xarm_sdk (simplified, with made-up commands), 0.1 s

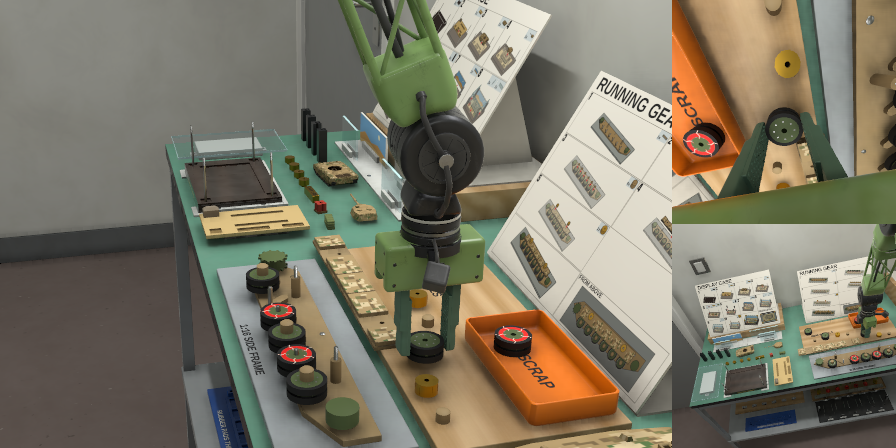R 912 -132 29, 0 0 -100, -100 2 0, 42. Base. Camera 559 -1020 580, 25 89 -39, 96 -27 0
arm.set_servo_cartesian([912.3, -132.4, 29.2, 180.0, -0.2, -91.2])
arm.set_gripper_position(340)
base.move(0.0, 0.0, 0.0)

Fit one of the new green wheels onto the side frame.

arm.set_servo_cartesian([909.0, -129.4, 56.2, 179.9, -0.2, -91.3])
arm.set_gripper_position(261)
